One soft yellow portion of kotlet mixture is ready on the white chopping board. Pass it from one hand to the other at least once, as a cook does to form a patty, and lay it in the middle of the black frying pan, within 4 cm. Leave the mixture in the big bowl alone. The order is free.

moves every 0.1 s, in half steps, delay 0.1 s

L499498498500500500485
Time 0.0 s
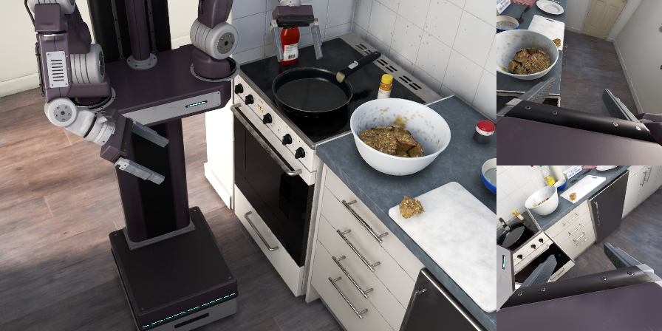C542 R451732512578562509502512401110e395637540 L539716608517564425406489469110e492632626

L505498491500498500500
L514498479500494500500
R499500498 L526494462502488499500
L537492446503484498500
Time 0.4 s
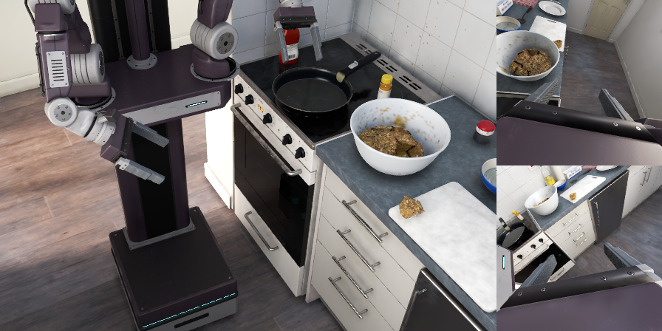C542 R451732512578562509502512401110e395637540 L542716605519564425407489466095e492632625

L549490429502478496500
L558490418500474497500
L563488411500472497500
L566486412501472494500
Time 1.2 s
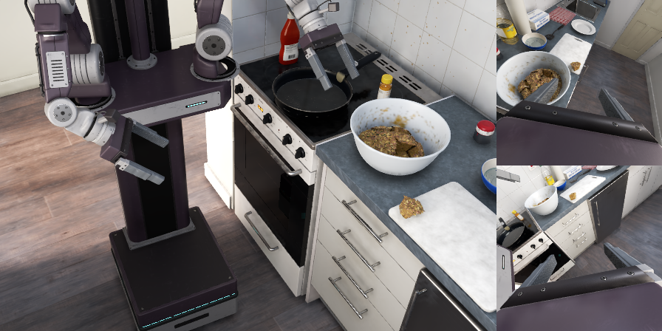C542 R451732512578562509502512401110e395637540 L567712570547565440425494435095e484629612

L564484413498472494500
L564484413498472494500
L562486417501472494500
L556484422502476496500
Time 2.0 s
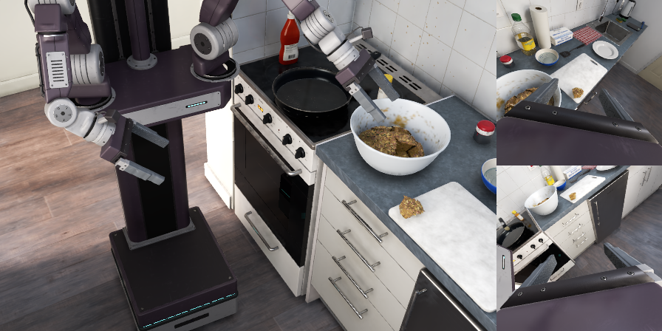C542 R451732511578562509502512401110e395637540 L591709536568563463453499412095e499634596

L547486433502480499500
L540490447502484499500
L531490461502488499500
L520492474499492498500
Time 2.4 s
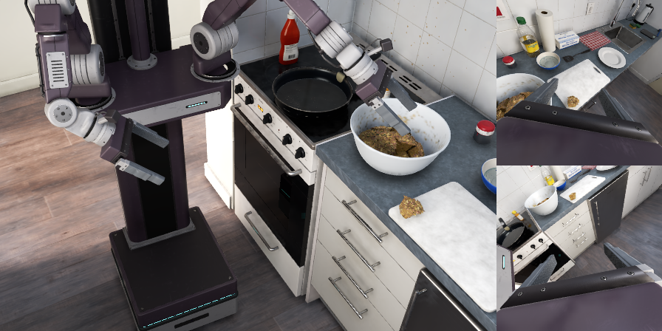C542 R451732511578562509502512401110e395636541 L600707523572564474466500406095e507642584

L510494487499496498500
hold
hold
hold
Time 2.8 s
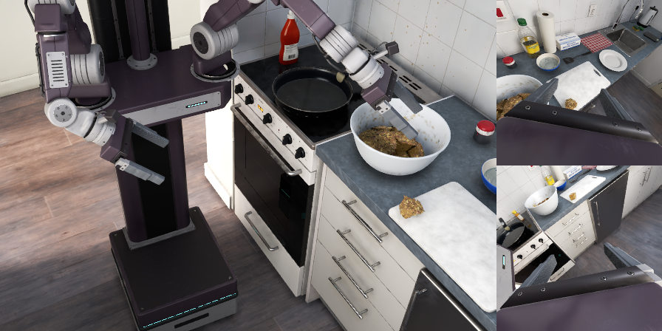C542 R451732511578562509502512401110e395636541 L602706520573564476469500405095e509645580

hold
hold
L497496502
hold
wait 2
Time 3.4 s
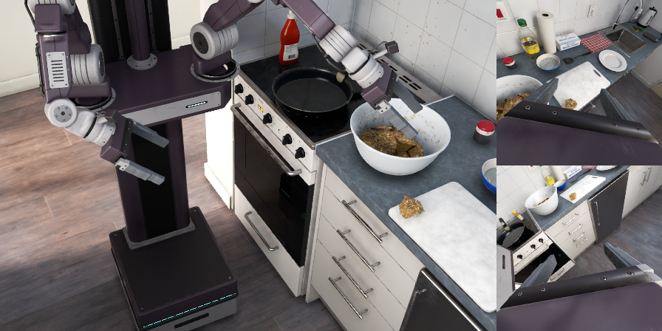C542 R451732511578562509502512401110e395636541 L602706520573564476469500405095e509645580

hold
R498504501 L498504501
R498514501e500516500 L498512501e502516499
R498524501e500528503 L498522501e500528500
R498532501e500536503 L498532501e500538500
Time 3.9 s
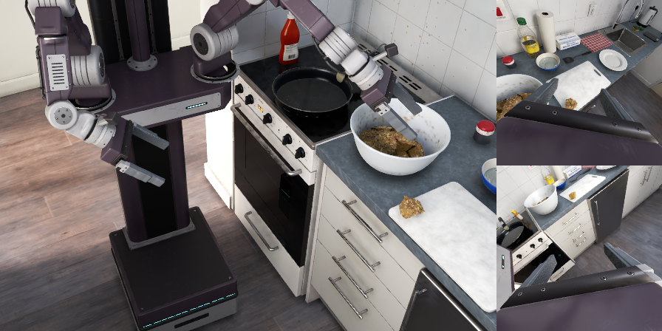C542 R451734511578562509502512401110e395638540 L602709520573564476469500405095e509646580

R498538501e500540500 L498538501e500540500
R497548502e501546494 L497548502e502544499
R498554501e500548490 L497552502e502546499
R498548501e501546494 L498546501e502544499
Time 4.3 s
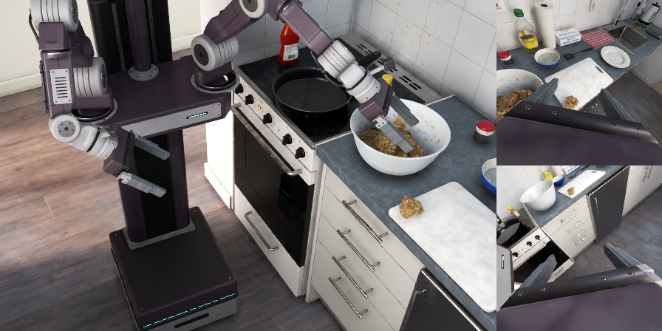C542 R451744511578562509502512401110e395646540 L602718520573564476469500405095e509655580

R498540501e500542500 L498538501e502542499
R498538501e500540503 L498536501e500542500
R500540503e500542500 L497540502e500544500
R498542501e500542500 L498542501e502544499
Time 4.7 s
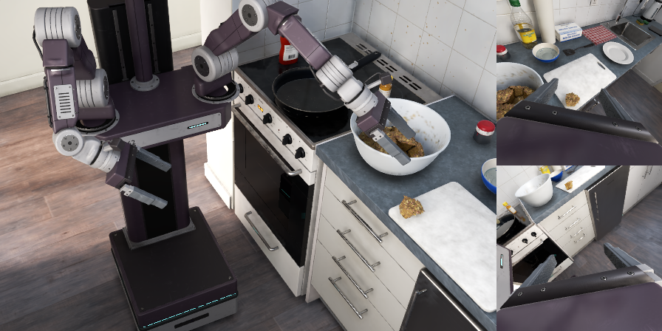C542 R451753511578562509502512401110e395656539 L602728520573564476469500405095e509664580

R498540501e500542500 L498538501e500542500
R498540501e500542500 L498540501e500542500
R498538501e500540503 L498538501e500542500
R498540501e500542500 L500540503e502542499
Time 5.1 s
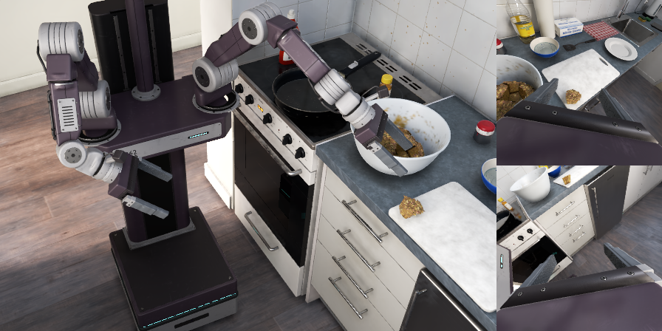C542 R451762511578562509502512401110e395665539 L602737520573564476469500405095e509673580

R498538501e500542500 L500538503e500542500
R498540501e500542500 L498540501e500542500
R498542501e500542500 L498540501e499542498
R498542501e500542500 L497540502e500542500
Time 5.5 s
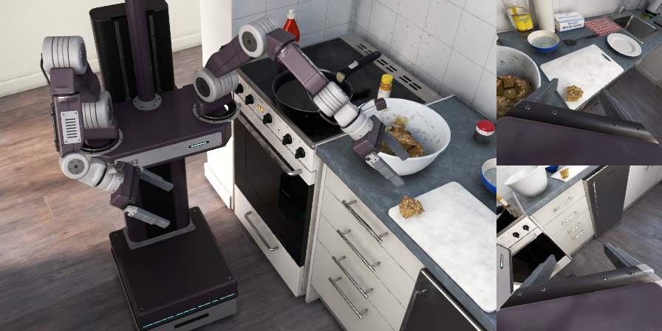C542 R451771511578562509502512401110e395674539 L602746520573564476469500405095e509682580

R498542501e500542500 L497540502e500542500
R498540501e500542500 L498538501e500542500
R498538501e500540500 L498538501e502542499
R498536501e500540503 L498538501e502542499
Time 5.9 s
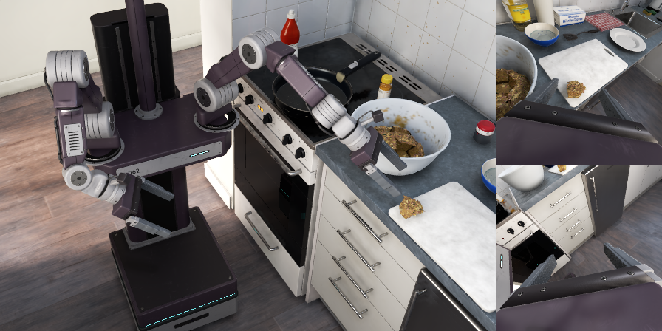C542 R451781511578562509502512401110e395683539 L602755520573564476469500405095e509691580

R500540503e500542500 L498540501e502544499
R500542503e500542500 L498540501e500544500
R498536501e500540503 L498534501e500542500
R498526501e499534511 L498524501e498538501
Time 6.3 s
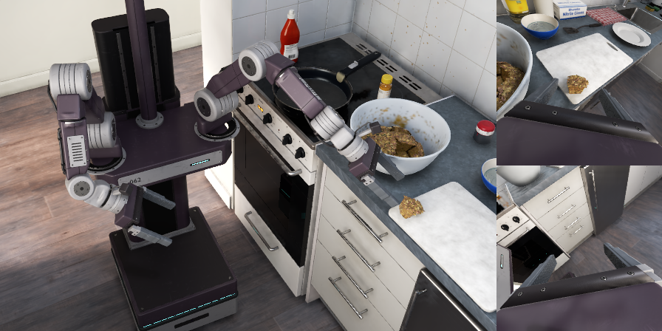C542 R451789512578562509502512401110e395692539 L602764520573564476469500405095e509700580

R498514501e499522508 L498514501e498524501
R498506501
hold
hold
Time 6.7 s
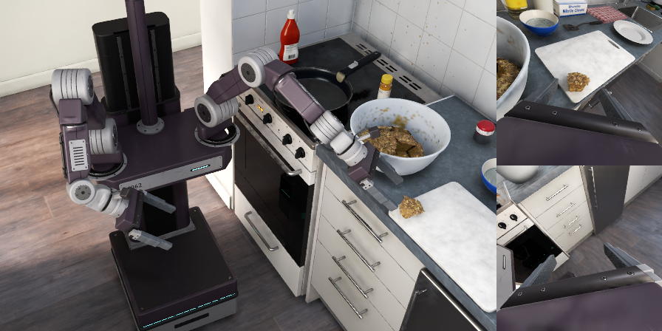C542 R451792511578562509502512401110e395697541 L602766520573564476469500405095e509705580

hold
hold
L508508501
L520520497500498500500
L537534492
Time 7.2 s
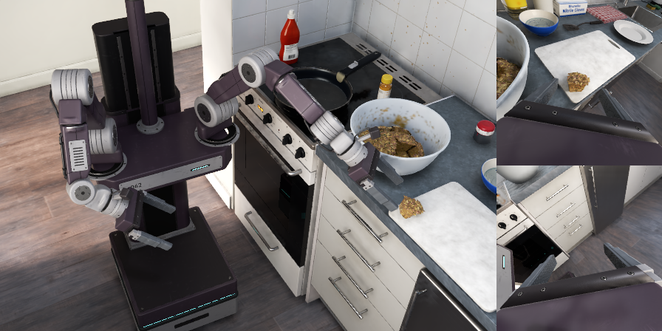C542 R451792511578562509502512401110e395697540 L603767520573564476469500405095e510706580

L545542490500498500500
L541538491
L530528492
L519516495
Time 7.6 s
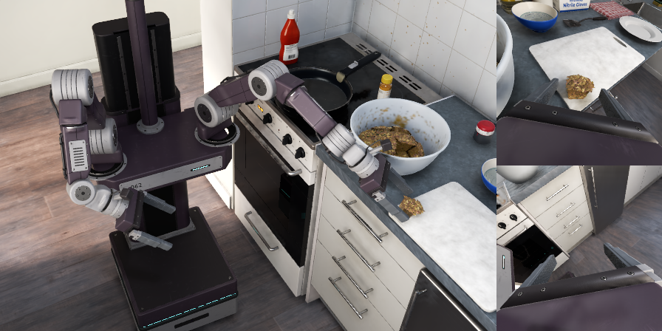C542 R451792511578562509502512401110e395697540 L611776518573565477470500405095e517714575

L513508497499498498500
L506504501
hold
L498498501
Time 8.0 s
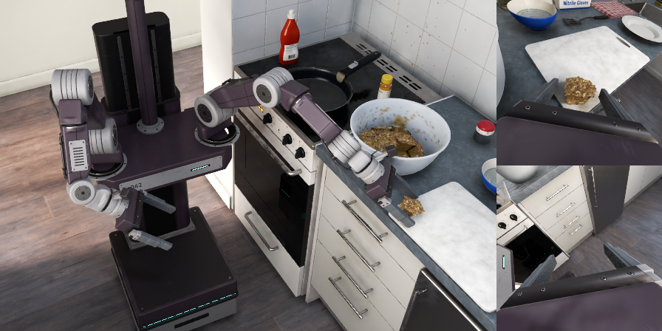C542 R451792511578562509502512401110e395697540 L615779517573564478471500404095e519717574

L498496501500500500460
L498498501500500500460
L498498501500500500460
L498498501500500500478
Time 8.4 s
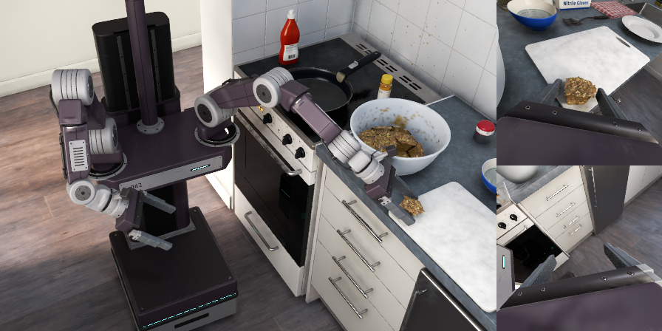C542 R451792511578562509502512401110e395697540 L615779517574564478471500404066e519717574

hold
hold
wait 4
R501496502499498498500 L496492501499502498497
R507490502496494495500 L488480501498502497496
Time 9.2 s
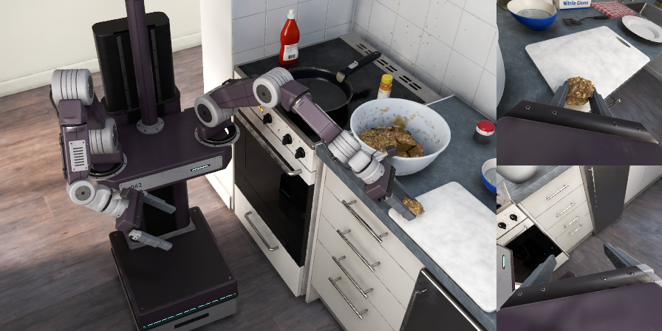C542 R451792511578562509502512401110e395697540 L615778517573564478471500404044e519717574

R512484506492490493500 L480464503496502495509
R518478507491488492500 L468454504496504495497
R523472507489484489500 L454446505495510494500
R529466508486478485500 L436444506490518493500
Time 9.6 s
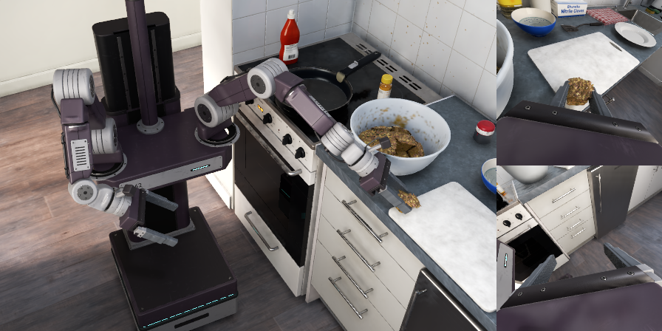C542 R454789512580559512510507401110e395697541 L610771517575561474468499405042e515712576

R532462508482476483500 L425446505486524495500
R532462508482476483500 L422454504486526498500
R532462508484476482500 L426464506487526500500
R532462508485478484500 L434474506487524503500
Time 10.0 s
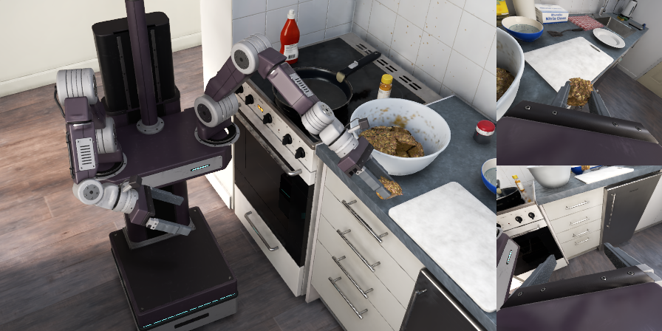C542 R461781514583552520528492404110e397697541 L595760518571555456452491413038e504699587

R532462508485478484500 L440478504487524503500
R533462510484476482500 L440482504489526506500
R533464510484476482500 L435484504489526509500
R530462510482478483500 L428486505491530512500
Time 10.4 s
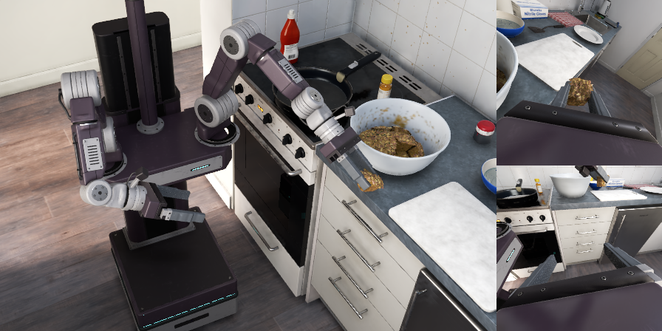C542 R469773515585545529542477412110e400698540 L582755519560551439437483424038e496694596

R530462510482478483500 L425486505493532513500
R530462510484476482500 L425486507494532515500
R530464510484476482500 L423486509495532516500
R530464510484478482500 L422486507497532515500
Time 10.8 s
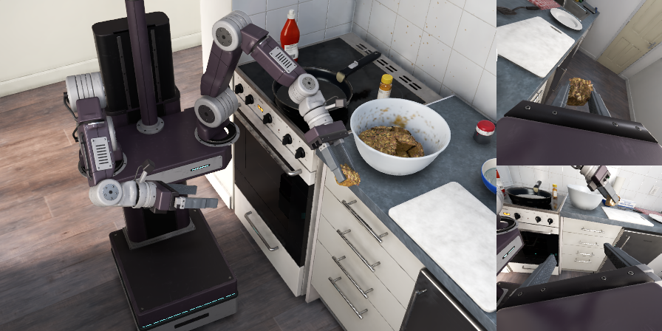C542 R476766517583539539553461425110e403699538 L566752520539553425424472441038e490691603

R530464510485478484500 L421484508497534512500
R530464510485476484500 L421484508497534512500
R529462508484476482500 L421486508495534514500
R529464508484478482500 L421486508494534512500
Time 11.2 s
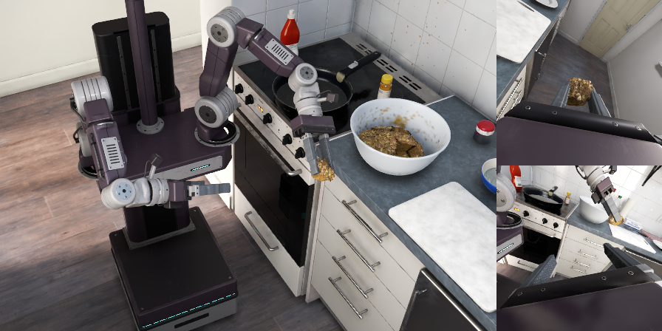C542 R482758519580535549560446441110e407701536 L549750522515554417416463461038e486690607

R530464510484478482500 L420486511493534510500
R530464510484478482500 L420486511493534510500
R529464508485478484500 L420486511493534510500
R529464508485478484500 L420486511492534509500
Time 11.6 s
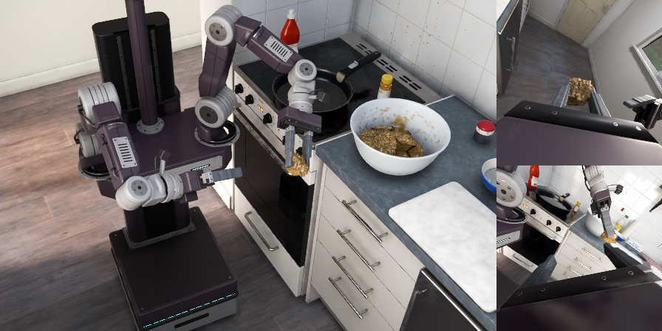C542 R489751521575532558561432459110e411704534 L532747524490550414412455484038e485690608

R529464508484478482500 L420486511492534509500
R529464508484476482500 L420488511492534509500
R526468508485478484500 L427488511492532509500
R522472509487482487500 L437490510490528507500
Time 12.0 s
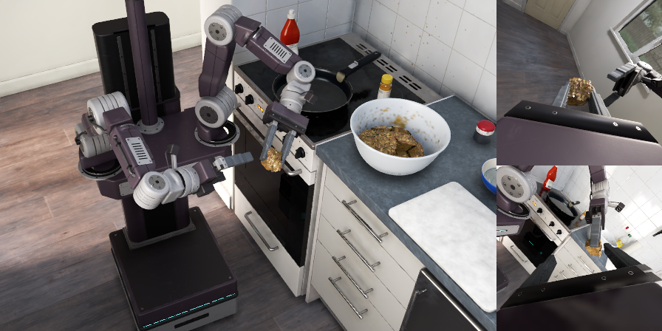C542 R496743522567532567558421479110e417709530 L515745527467544417414449507038e484690608

R518476507490486490500 L449492509492522506500
R512482506493490490500 L462492507494518505500
R507488502495494494500 L475494504497512502500
hold
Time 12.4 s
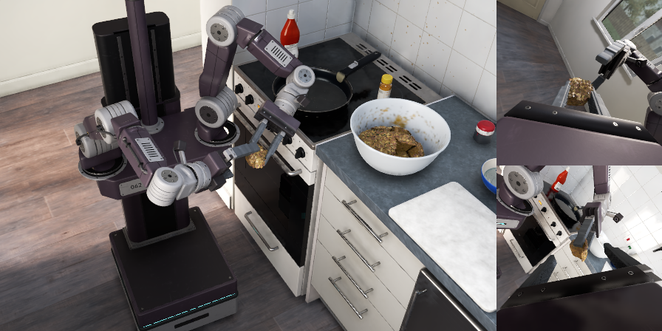C542 R499739523562532571554417490110e422714528 L506744528453538421419446522038e486690608

hold
L498498501498500501500
hold
hold
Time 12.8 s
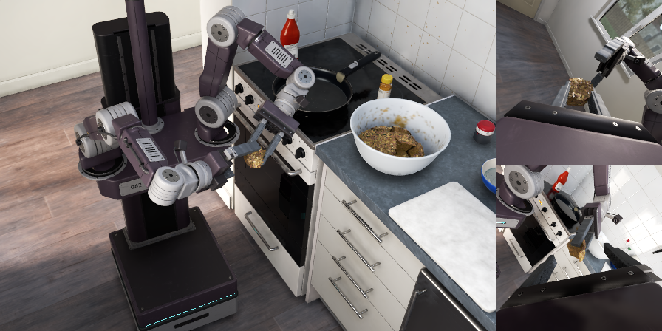C542 R500739523562532571554416491110e422714527 L505744528452538421419446523038e486690607

hold
R497498502
R495498504
hold
hold
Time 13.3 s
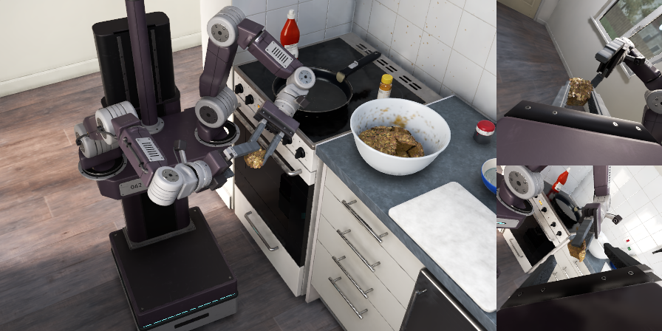C542 R499739523562532571554416491110e422714528 L505744528452537421419446523038e486690607

hold
R509506515502498499475
R520516530504496499500
R527520535504496499500
R527520535503496500500
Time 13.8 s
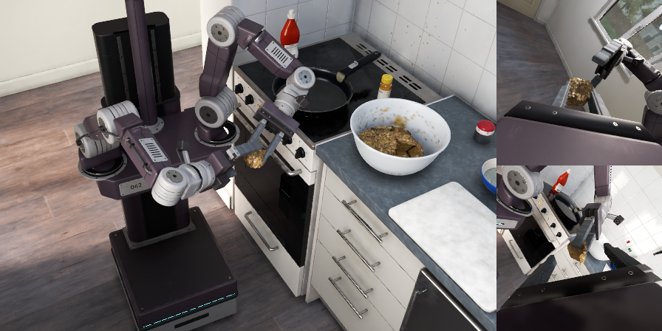C542 R502740526561531573554416490099e423714528 L505744528452537421419446523038e486690607

R520516530502496499500
R513510520
R505504509
R501500504500500500500
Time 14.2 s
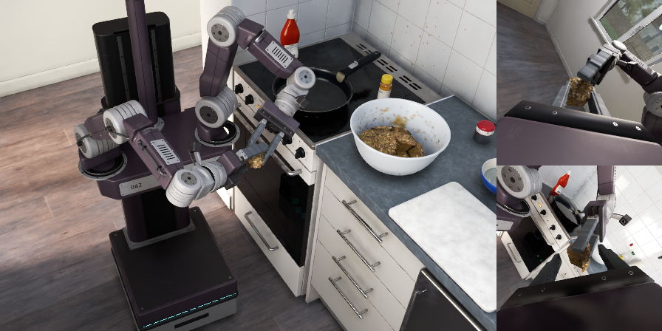C542 R507744532560529575554416490085e427715530 L505744528452537421419446523038e486690607

R498498501
R497498500500500500460
R496498501500500500460
R497498502500500500460
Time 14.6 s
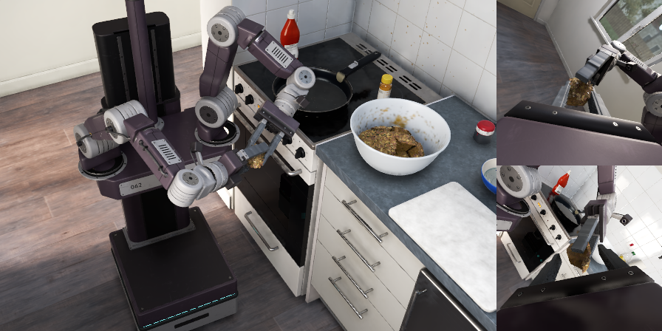C542 R507745532560529575554416490085e427715530 L505744528452537421419446523038e486690607

R498498501500500500473
R498498501
hold
hold
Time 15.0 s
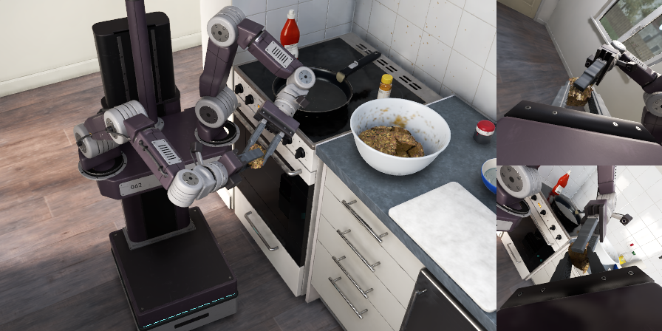C542 R507745532559529575554416490033e427715530 L505744528452537421419446523039e486690607

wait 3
L497498502500500500522
hold
hold
L498498501
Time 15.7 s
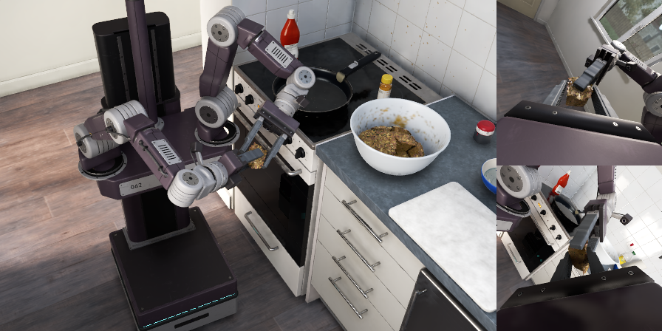C542 R507745532559529575554416490032e427715530 L505744529452537421419446523060e486690607

L506494508500500500515
L522488519
L540482529500496497500
L561480536501494494500
